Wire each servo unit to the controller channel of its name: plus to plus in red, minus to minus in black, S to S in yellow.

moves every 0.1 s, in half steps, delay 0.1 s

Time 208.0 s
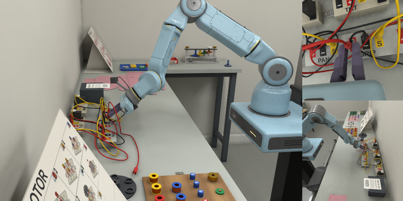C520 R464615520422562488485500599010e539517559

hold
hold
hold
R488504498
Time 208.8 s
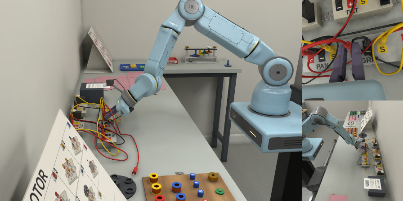C520 R460618519422562488485500599010e537520558

R496514501
R500512500
R500510500
R500506500
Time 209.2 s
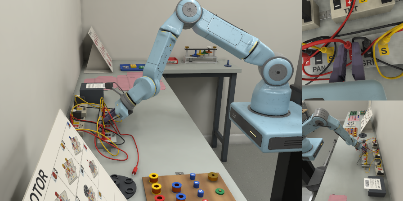C520 R460621519422562488485500599010e536523558

R498504500
R498506500
R498508500
R498512500
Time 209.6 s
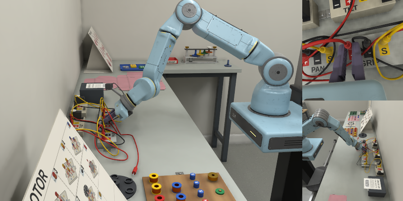C520 R459621520422562488485500599010e535524559

R498518500
R498526500
R500530500
R500528498
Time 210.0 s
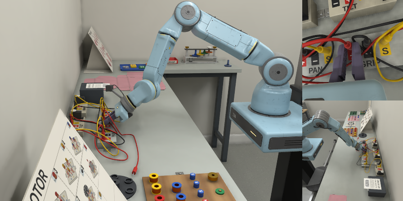C520 R459623520421561488485500599011e534526559

hold
R502512500
R502506500
R502504500
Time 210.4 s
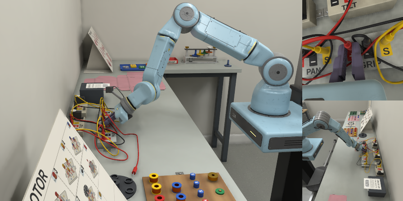C520 R459624520421560488485500599010e534527560

hold
hold
R502504498500500498510
R502504498500500498508
hold
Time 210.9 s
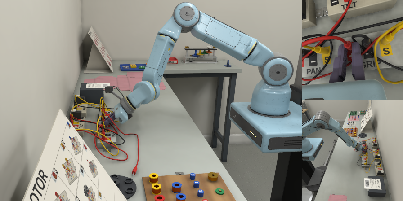C520 R459624520422561488485500599012e534527559

hold
R504498499
R508492501
R516480502
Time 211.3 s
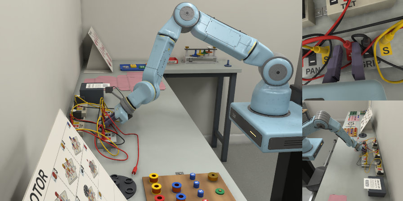C520 R459624520422561488485500599018e534526559

R525466504
R528446500
R533424491502498500500
R533418479519482505500
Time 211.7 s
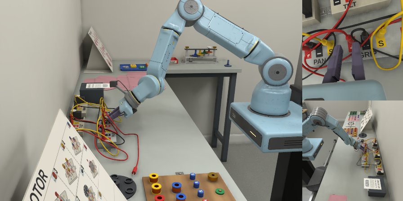C520 R464617520422561488485500599018e538519560

R533424467542460512500
R532440457561442517500
R529454455568436520500
R526468456568436520500
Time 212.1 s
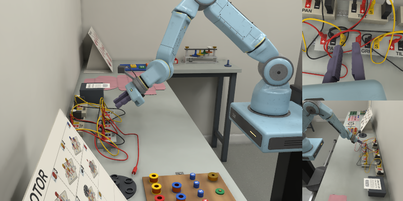C520 R471602515421559485466478591018e549504552

R522476456568436520500
R521482454570434520500
R524486456570434520500
R522490456568434520500e524482448
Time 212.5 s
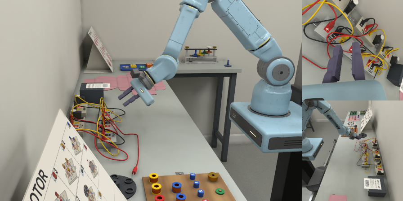C520 R476595505422557476438434542018e555497542

R521494454570434520500e524486446
R521498452566434522500e518492457
R520500456557430526500e508498476
R520502456551424529500e497504496
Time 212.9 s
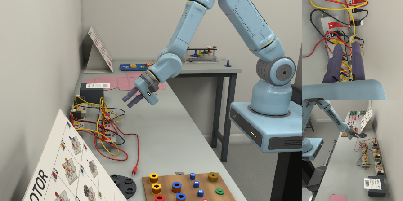C520 R482593494428561466451421463018e560494531

R521506452543420532500e486510512
R521510452537418531500e479514519
R521512454535420531500e475516524
R520514460533426529500e476518526
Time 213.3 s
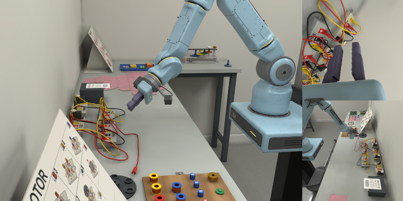C520 R486595484440560446504436424018e558496532

R519516463530430526500e477520520
R517516465528436524500
R517522465530434526500e487516480
R519528463532430525500e492516451
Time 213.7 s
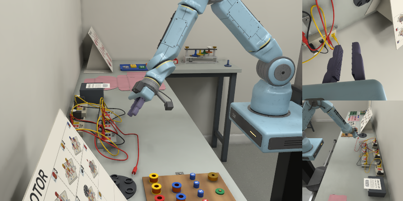C520 R490598476460563434556459428018e553500536

R520536460535426527500e491522441
R520548460535420531500e488530437
R519560463533428527500e484540438
R513570468521456515500
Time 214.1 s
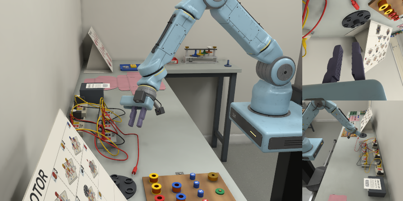C520 R494604468480572434590486458018e550505524

R508568474509480507500
R504550485
R501526494
R500510500
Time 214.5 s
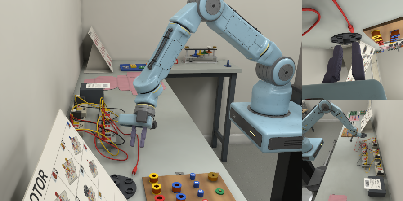C520 R496619462491579439599500485018e546514517

hold
hold
hold
R496514474
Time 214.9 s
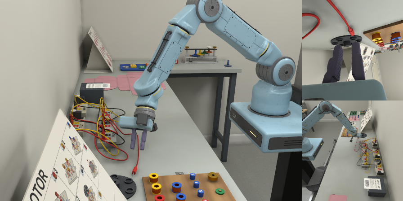C520 R497620462491579439599500485018e545515517

R494530450
R497538444
R497534456
R498532472
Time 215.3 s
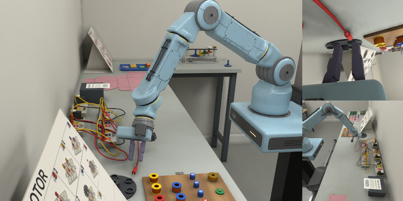C520 R496626452491579439599500485018e543521512

R498532486
R500518498
hold
R500500500
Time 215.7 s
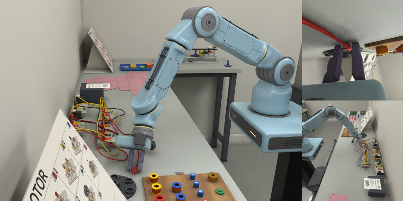C520 R495632450491579439599500485018e541526509

hold
R500500500500500500482
hold
hold
hold
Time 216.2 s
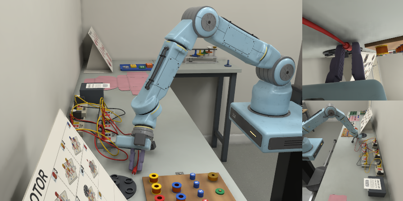C520 R495632450491579439599500484011e541526509

hold
hold
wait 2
R500488500
R499470504500500502500
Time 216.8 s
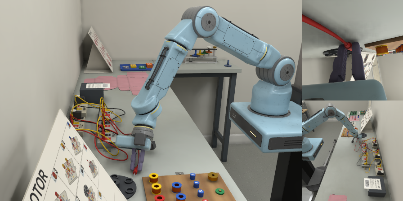C520 R495632450491579439599500484011e541526509

R494440513501494506500
R486414524504488514500
R475398546508480525500
R466400566511472533500
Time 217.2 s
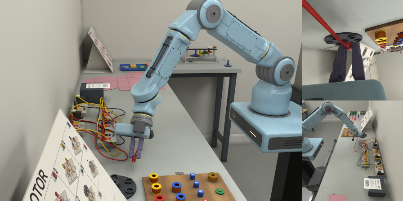C520 R494622452490579439599503487011e546517511

R452410584514464540500
R448424595517460546500
R445438602518458548500e507468562
R440446606518456552500e499476571
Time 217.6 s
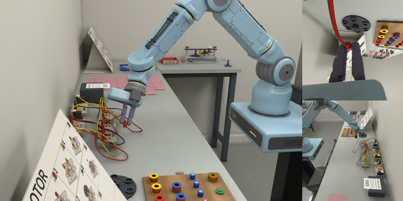C520 R484600470480580444593534516011e553505519

R436458611520454554500
R436466611522454553500
R433474618535456553500
R434482622546462552500
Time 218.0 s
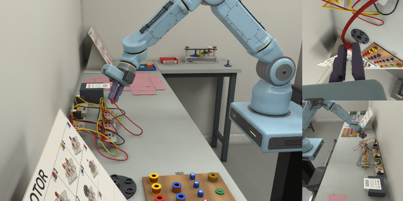C520 R471590493467578447562560550011e552501534

R433490618554468550500
R430496624558470550500
R430502624560472547500e485514545
R432508622556474546500e480522568
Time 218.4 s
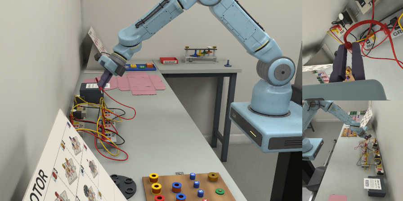C520 R456588520449579466522550584011e550502541

R433514618551476543500e474534591
R433526620549478539500e470550618
R437536615540480534500
R442544606528484526500
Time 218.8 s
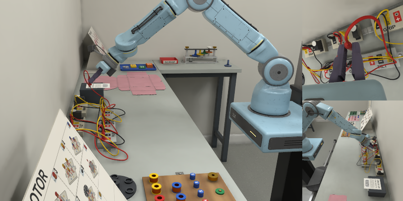C520 R441591546430569484493516599011e545510559

R446562595517492516500
R453576578
R468580554502498502500
R481572531
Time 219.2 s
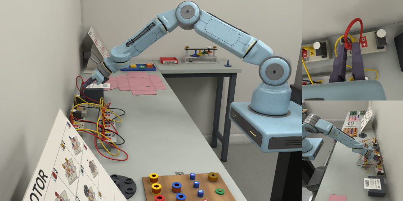C520 R430602565422562488485501599011e538528579

R492550513
R497530505
R498514502
hold
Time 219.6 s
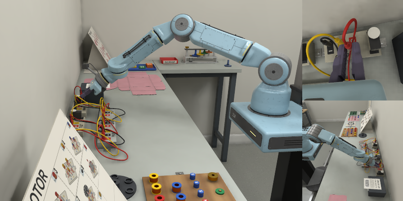C520 R427615571422562488484500599011e535539584

hold
hold
R491500491
R480500487498500500500
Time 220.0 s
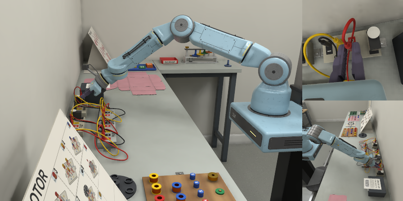C520 R426616571422562488485500599011e535540584

R474502486
R476504488
R487508492
R496512499
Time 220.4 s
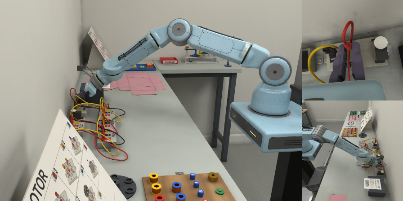C520 R421617568422561487484501599011e532543578

R500514502
R502514500
hold
R501502504
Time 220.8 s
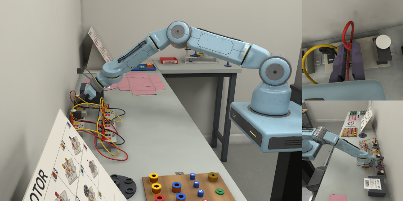C520 R421620568422561487484501599011e531545579

R499500508
R500500510
R499500506
hold
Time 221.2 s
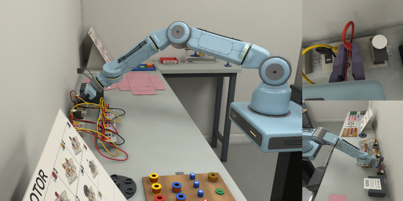C520 R421619570422561487485501599011e531546579

hold
hold
R500502500
R500506500
R500516500
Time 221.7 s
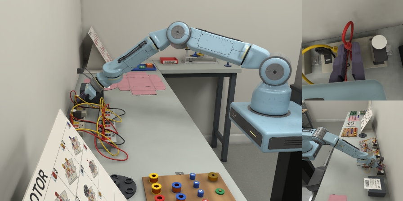C520 R421620570422561487485501599011e531546579

R500524502
R502534500
R502534498500500498500
R500528498
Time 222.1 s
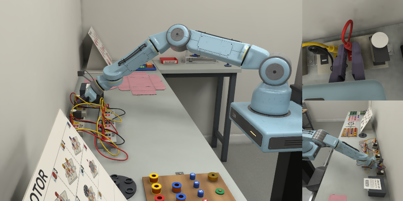C520 R421623570421560488485501599011e531549581

hold
R502512498
R502506498
R502504498
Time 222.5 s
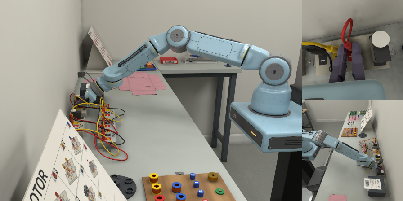C520 R421624570421560487485501599011e531551581

hold
hold
R502504498500500498510
R502504498500500498507
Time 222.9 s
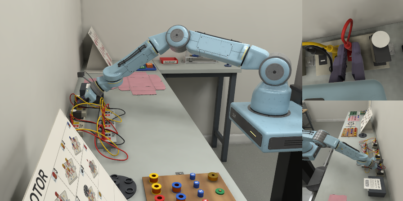C520 R421624570422561488485501599011e531550581

hold
hold
R502498498
R508494499
